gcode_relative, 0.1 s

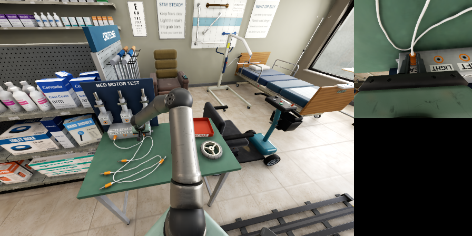R 616 -180 49, 34 -23 -91, 57 82 0, 14. Base. Camera -7 89 705, 55 -55 -62, -71 -71 0

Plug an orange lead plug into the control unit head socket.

G91 G1 X-0.4 Y0.2 Z0.0 A0.0 B0.0 C0.0 S33.3
